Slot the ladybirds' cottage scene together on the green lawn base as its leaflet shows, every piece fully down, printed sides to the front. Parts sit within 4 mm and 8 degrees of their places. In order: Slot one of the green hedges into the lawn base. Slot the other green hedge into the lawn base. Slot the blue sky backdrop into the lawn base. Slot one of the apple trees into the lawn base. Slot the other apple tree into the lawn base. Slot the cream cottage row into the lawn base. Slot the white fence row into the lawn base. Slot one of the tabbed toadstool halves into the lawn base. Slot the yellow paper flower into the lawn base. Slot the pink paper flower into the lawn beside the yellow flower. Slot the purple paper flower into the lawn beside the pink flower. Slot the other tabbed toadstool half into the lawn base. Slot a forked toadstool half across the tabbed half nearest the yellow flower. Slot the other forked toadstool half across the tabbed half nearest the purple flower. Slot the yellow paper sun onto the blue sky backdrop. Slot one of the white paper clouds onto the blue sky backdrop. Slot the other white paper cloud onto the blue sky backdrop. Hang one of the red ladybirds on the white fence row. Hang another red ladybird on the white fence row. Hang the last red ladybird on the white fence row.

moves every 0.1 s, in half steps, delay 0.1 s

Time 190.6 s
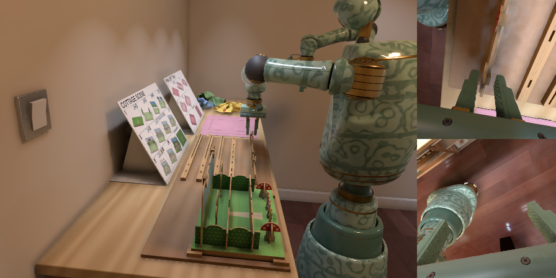C518 R621552631502600499539500592110e690480638 L551596572501600499400501510023e542517505

L500502500
hold
hold
L500498500499500502477
hold
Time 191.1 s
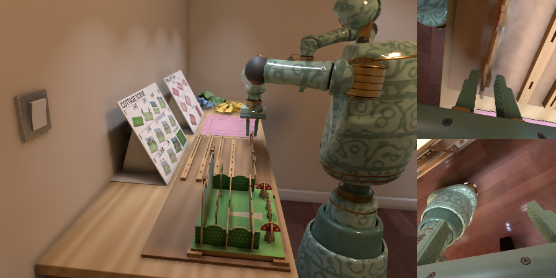C518 R621552631502600499539500592110e690480638 L551597572501600499400501510023e543518505

hold
hold
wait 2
L501486498
L501470498
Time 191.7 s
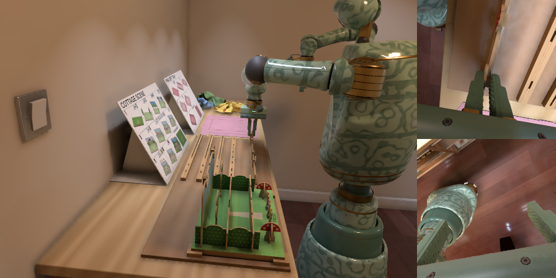C518 R621552631502600499539500592110e690480638 L551597572500600499400500510009e543517505

L500450500
L500436496
L496432479
L489432459
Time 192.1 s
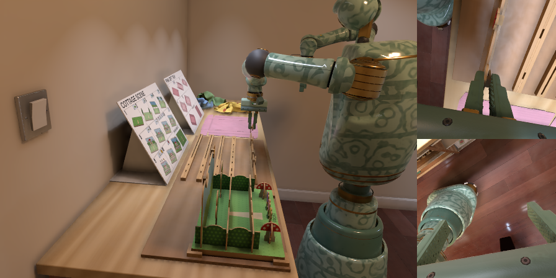C518 R621552631502600499539500592110e690480638 L551587571500600499400500510009e542511504

L479442432
L474452413499500502500
L472464403
L469472400499500502500
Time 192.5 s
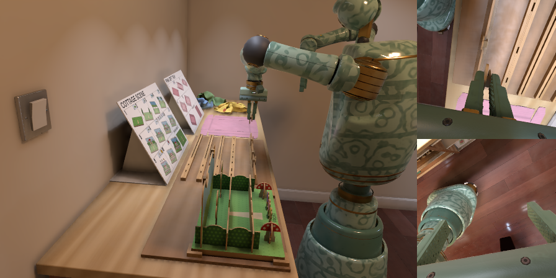C518 R621553631502600499539500592110e690480638 L547574558498600500400498510009e538501489

L469478400498500504500
L468480397
L468480397497500503500
L471482396498500504500
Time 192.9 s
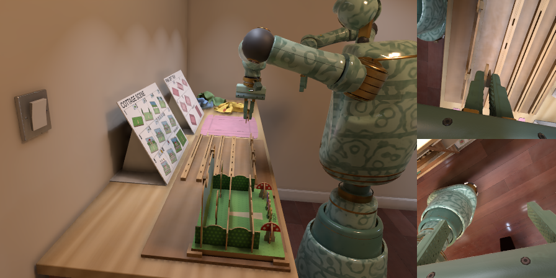C518 R621552631502600499539500592110e690480638 L540568536496600501401496510009e535497466

L471482396498500504500
L469480395498500504500
L469480395498500504500
L468482397498500504500
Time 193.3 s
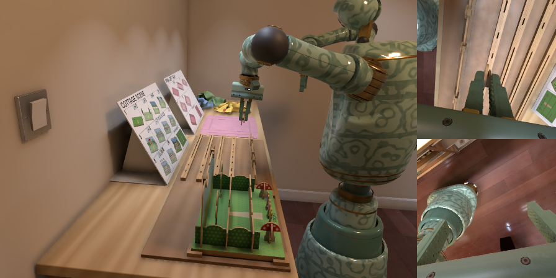C518 R621552631502600499539500592110e690480638 L534564513493600501401493510009e539497442

L468482397498500504500e546512407
L468480397498500504500e551512415
L469480395497500503500
L471482396497500503500
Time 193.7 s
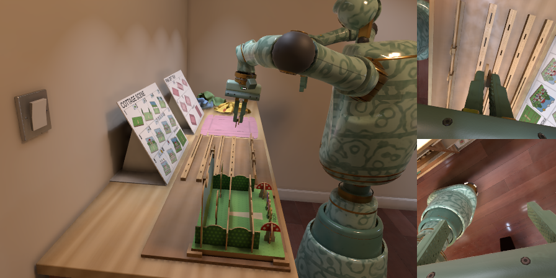C518 R621553631502600499539500592110e690480638 L527560491490600501401490510009e549500421

L469480395498500506500
L471480396
L471480396498500504500
L469482395498498504500
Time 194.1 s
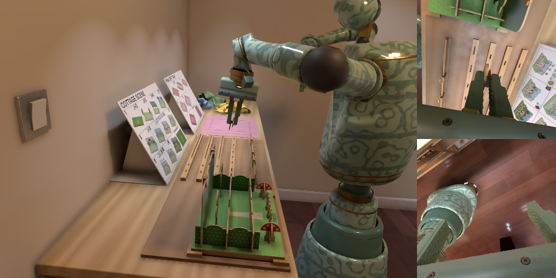C518 R621552631502600499539500592110e690480637 L520555469487599501401487510009e562507406

L469480395498498504500
L470480398498500504500
L468484397498500506500
L469488395498500506500
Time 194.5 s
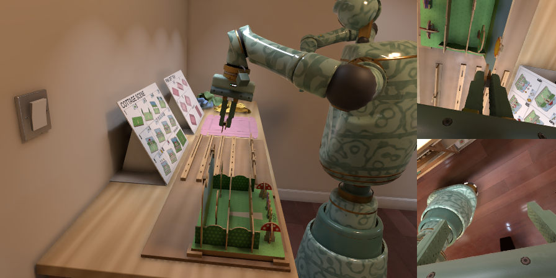C518 R621552631502600499539500592110e690480637 L513551447485599501402485510009e572514398

L471498396498500504500
L474510404498500504500
L479528428
L486540452
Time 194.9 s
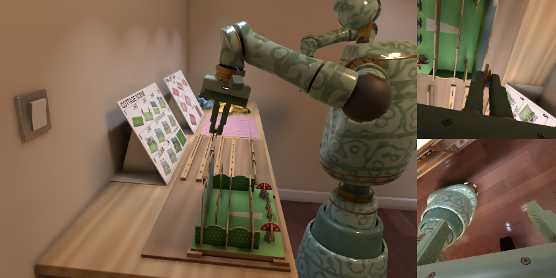C518 R621552631502600499539500592110e690480637 L507550425482598501402482510009e578518395

L494540473
L498530490
L501516498
hold
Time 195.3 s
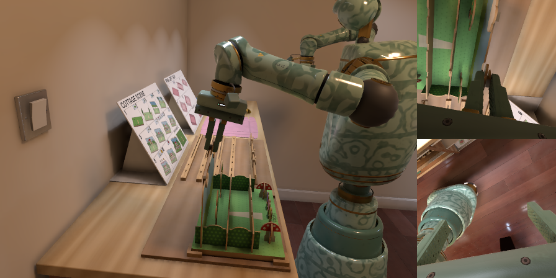C518 R621552631502600499539500592110e690480637 L505558418482598500402482510009e580520394

hold
hold
L500512500
L501526498502498501500e506512501
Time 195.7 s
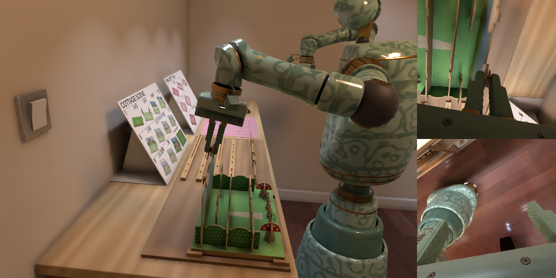C518 R621552631502600500539500592110e690480637 L505559418481598500402481510009e581520394

L501526498e507512499
L500520500e504508500
L502516501
L502514501499500497500
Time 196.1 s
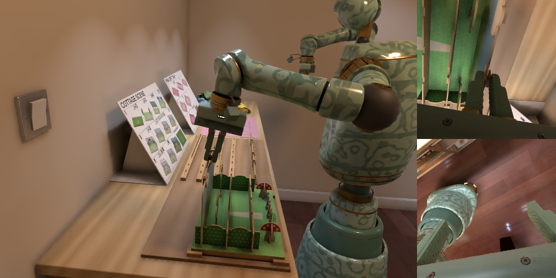C518 R621552631502600500539500592110e690480637 L505565418481598501402481509009e581522394

L500514500498500484500
L497512501497500472500
L497512501496500468500
L498510499497500472500
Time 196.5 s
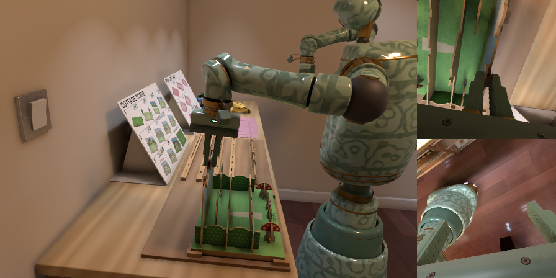C518 R621552631502600500539500592110e690480637 L505568419496600499401496510009e576519396

L500506500
L502500501499500497500
hold
hold
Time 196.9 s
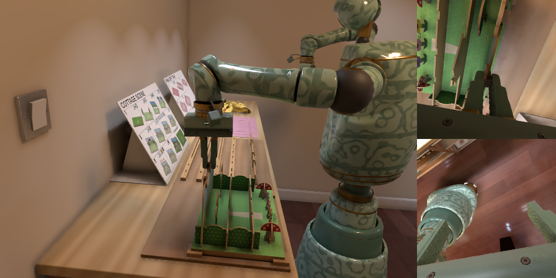C518 R621552631502600500539500592110e690480637 L505569418505600498401505510009e571515399

L500498500501500498514
hold
L500500500
hold
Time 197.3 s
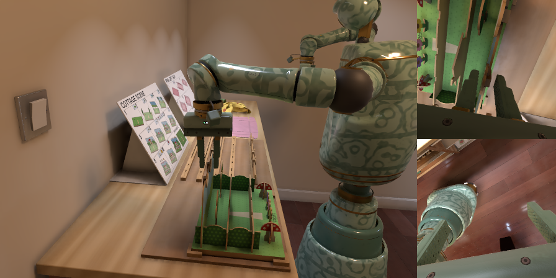C518 R621552631502600499539500592110e690480637 L505569419506600498401506510023e570515399

hold
hold
L501488498
L501474498
L503458503
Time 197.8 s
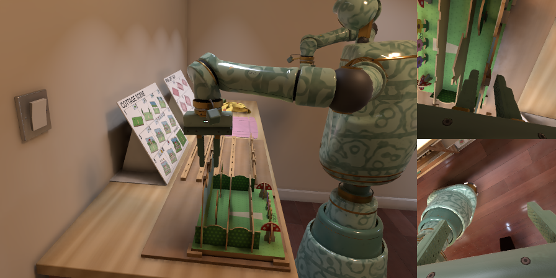C518 R621552631502600499539500592110e690480637 L504567418506600498401506510023e570515399

L507448509
L515454526
L524472545500500500500
L533492564
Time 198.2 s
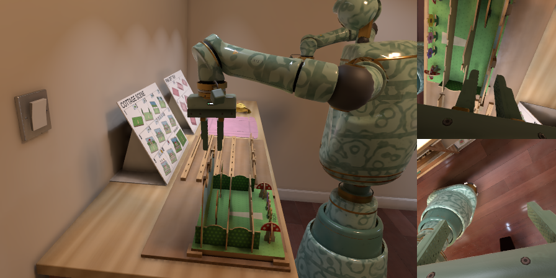C518 R621552631502600500539500592110e690480637 L507558423505600498401506510023e570514399

L540508580502500501500
L544520584
L545528587502500501500
L545532587
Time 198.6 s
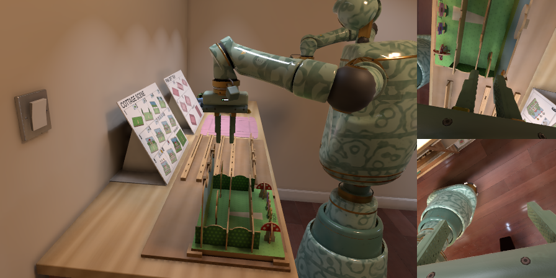C518 R621552631502600500539500592110e690480638 L516560440504600498401504510023e571515399

L545534587502500501500
Re500500500 L544536586e478484515
L544536586502500501500
L545534587
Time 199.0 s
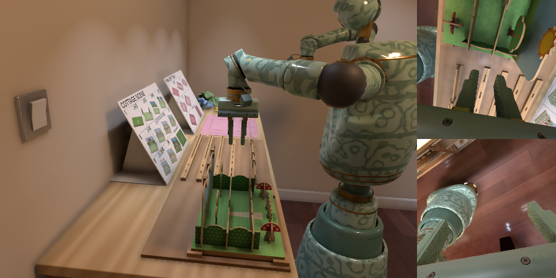C518 R621552631502600500539500592110e690480638 L525567459503600498400503509023e567513401

L547536588502500501500
L544534586
L544536586501502503500
L543540584e444484561
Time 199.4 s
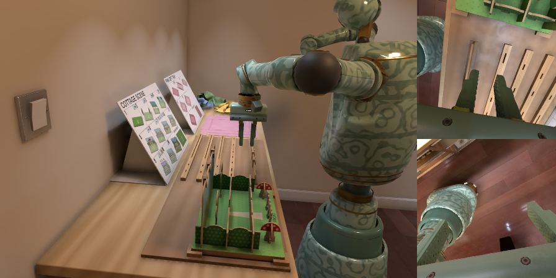C518 R621552631502600500539500592110e690480638 L535575478502600498400502509023e557509410

L542544579504500502500e446486566
L537544566e456496562
L528540551e464508554
L517534531
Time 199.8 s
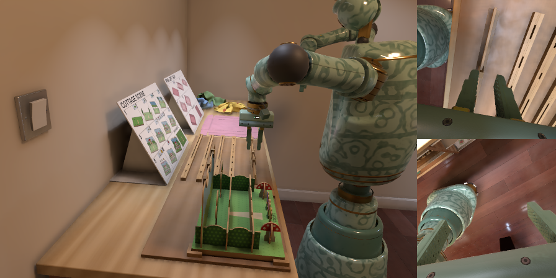C518 R621552631502600500539500592110e690480637 L543584493500600499400500510023e546506424

L509526515
L504514506
hold
hold
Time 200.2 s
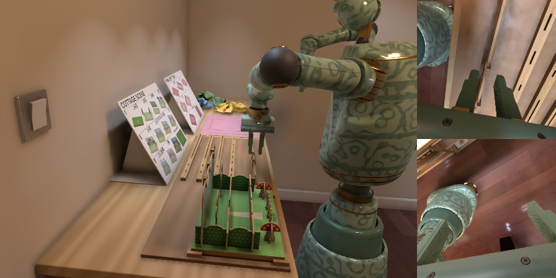C518 R621552631502600500539500592110e690480637 L545589496500600499400500510023e542508430

hold
L501506498
L501516498
L500526500
L500532500
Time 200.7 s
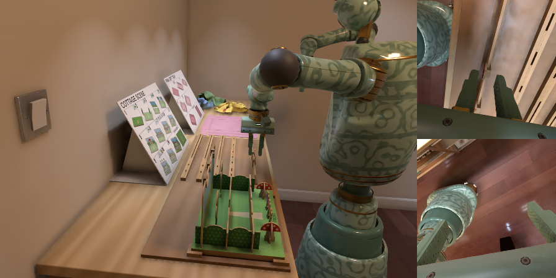C518 R621552631502600499539500592110e690480637 L545591496501600500400501510023e542509430

L501528498
L501518498
hold
L500500500
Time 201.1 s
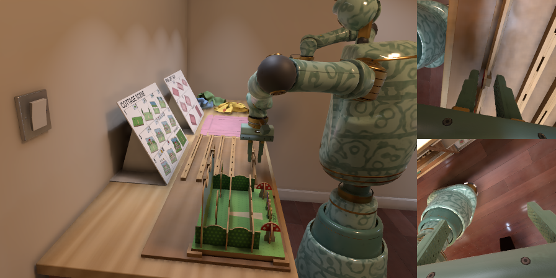C518 R621552631502600499539500592110e690480637 L545597496501600500400501510023e541513431

hold
hold
L500500500500500500477
hold
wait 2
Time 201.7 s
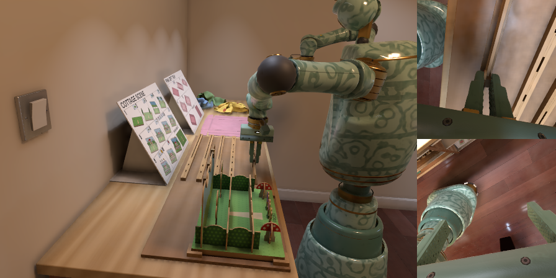C518 R621552631502600499539500592110e690480637 L545597496500600500400501510009e541513431

hold
hold
L500488500
L502472501
L502452501
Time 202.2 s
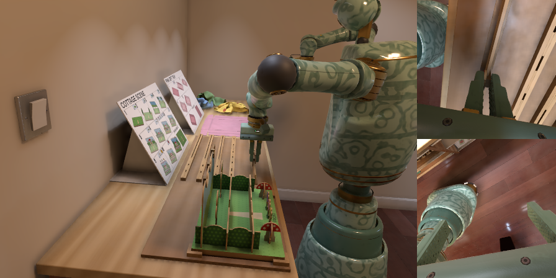C518 R621552631502600499539500592110e690480637 L545595496501600500400501510009e541512430

L502438496
L498436484
L495438465
L489448439
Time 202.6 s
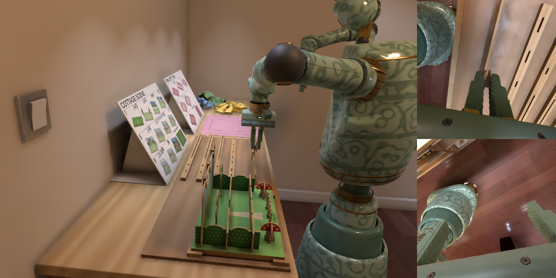C518 R621553631502600499539500592110e690480637 L545582494500600500400500510009e544506427

L488462416
L487474403
L485482398
L485488398
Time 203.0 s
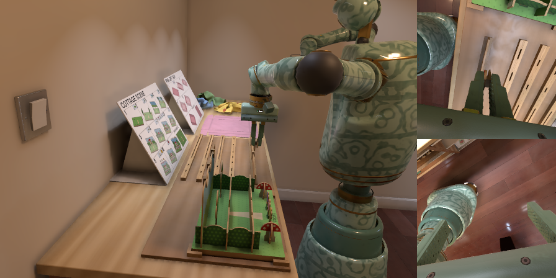C518 R621552631502600499539500592110e690480637 L542574476500600501400500510009e558509409

L483492397
L485494398
L486494396
L486494396
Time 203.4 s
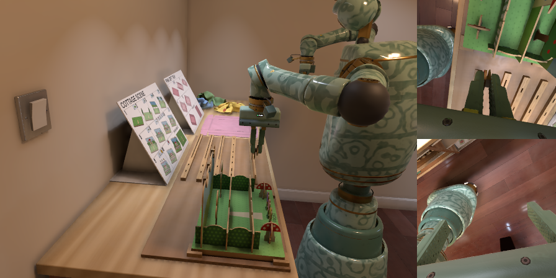C518 R621552631502600499539500592110e690480637 L538572454500600501401500510009e577520395

L484494395e562540483
L485494398e552540490
L486494396
L486496396
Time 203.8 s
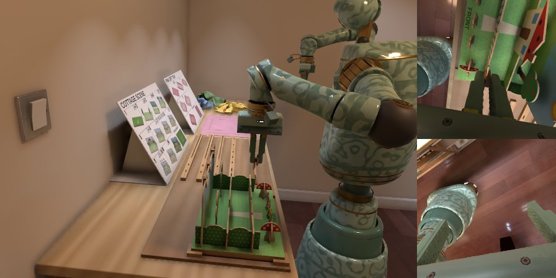C518 R621552631502600499539500592110e690480637 L535571432500600501401500510009e591530391

L486502396e527520498
L485512398e522524501
L487524408e516526503
L491536429e513532506
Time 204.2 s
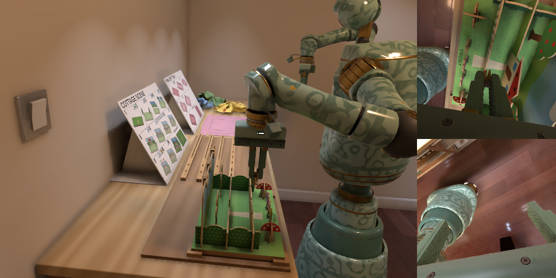C518 R621552631502600499539500592110e690480637 L532572410501600500400501510009e598534391

L494544454
L497540477
L499530491
L501516498
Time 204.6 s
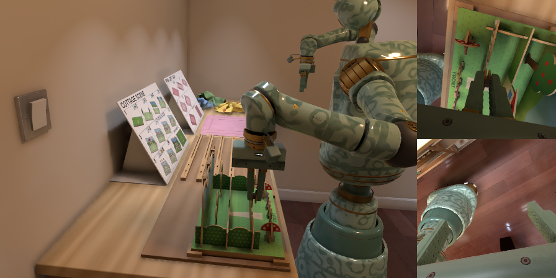C518 R621552631502600499539500592110e690480637 L530581402501600500401501510009e599540392

hold
hold
hold
L501512498
L502526496501500503500
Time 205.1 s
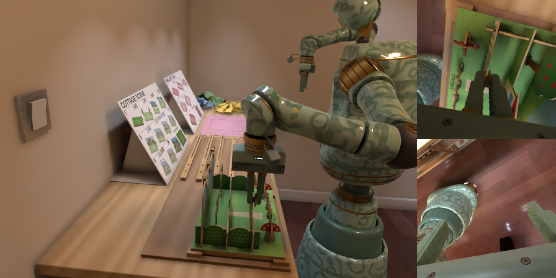C518 R621552631502600500539500592110e690480637 L530582402501600499400501510009e600541392

L501526498e508524508
L500518500e504518506
L500514500e501508503
L500514500e501508503
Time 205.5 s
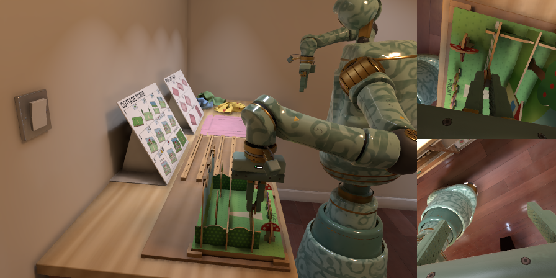C518 R621552631502600500539500592110e690479638 L530587401500600500400500510009e601545393

L500514500e500512504
L500514500e501508503
L501514498499500497500e496496498
L501510498498500495500e491486496
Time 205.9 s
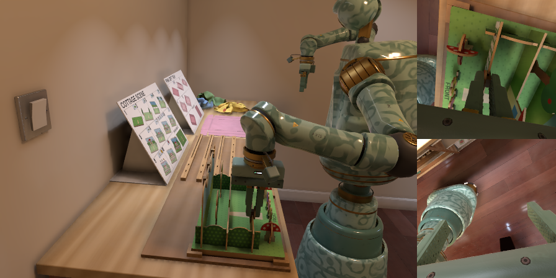C518 R621552631502600500539500592110e690480637 L530590401499600500401499510009e601547394

L500506500
L500502500501500498500
L502500501
hold
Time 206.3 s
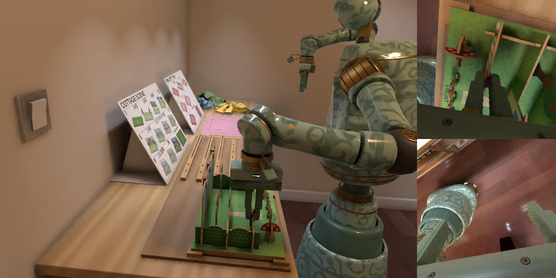C518 R621552631502600499539500592110e690480637 L530592401502600499401502510009e600545393

L500500500500500500514
hold
hold
hold
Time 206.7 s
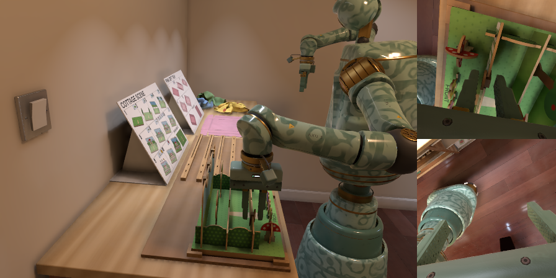C518 R621552631502600499539500592110e690480637 L530592401503600499401503510023e600544393

hold
hold
L500488500
L501474503
L502458505
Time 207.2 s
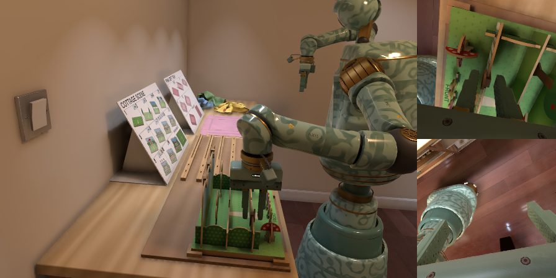C518 R621552631502600500539500592110e690480637 L530591401503600499401503510023e600544393

L502448510
L504450530e492476494
L507458555e491480496
L511472576e486476496
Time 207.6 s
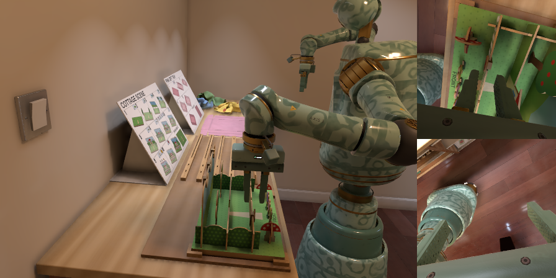C518 R621552631502600500539500592110e690480637 L531581405502600499401502510023e599539392

L513484592e482474497
L515496598e476482501
L514504600
L514508600502500501500
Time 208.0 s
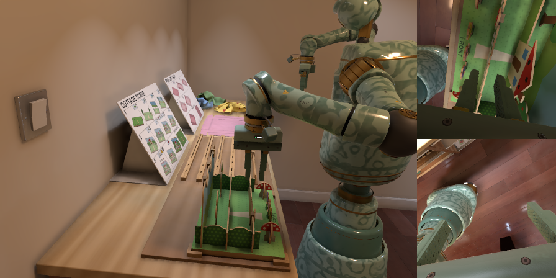C518 R621552631502600500539500592110e690479637 L533577424502600499401502510023e595534391

L514508600
L514508600
L514510600
L514510600
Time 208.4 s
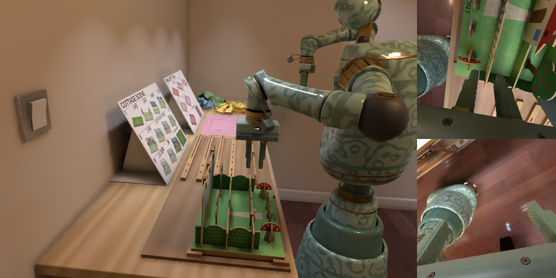C518 R621552631502600500539500592110e690479638 L537578445502600499401502510023e584525393

L515510602502500501500
L513508601
L514508600e415460561
Re501504498 L514508600e416468573
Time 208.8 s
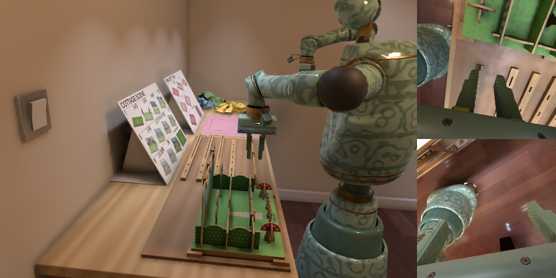C518 R621552631502600500539500592110e690479638 L540581467501600498401502510023e566513402

L515508602
L515508602
L515510598
L515510598503500503500
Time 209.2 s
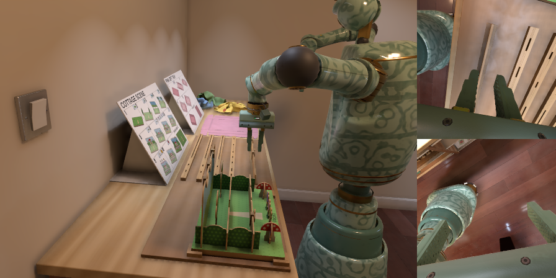C518 R621552631502600500539500592110e690480637 L543583489501600498401502510023e548506421

L513512597
L512516584
L508518567
L505516544
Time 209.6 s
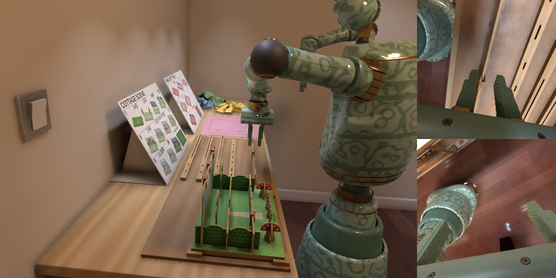C518 R621553631502600500539500592110e690480637 L546586509500600498400500510023e537504443

L503514523
L501508509
hold
hold
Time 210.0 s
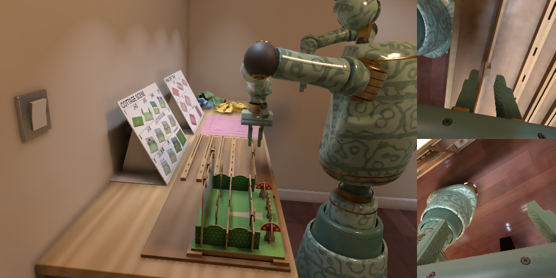C518 R621552631502600500539500592110e690480637 L547589515500600499400500510023e535506450

hold
hold
L500508500
L500516500501500498500
L501526498
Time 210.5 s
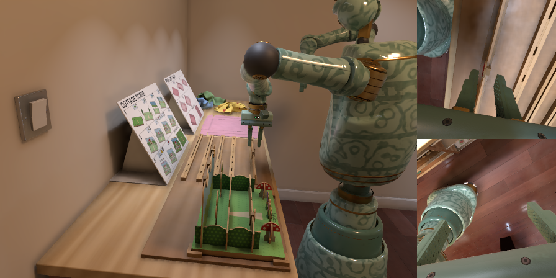C518 R621552631502600499539500592110e690480637 L547589515500600500400500510023e535507450

L499532497
L500528500
L500518500
L501508498
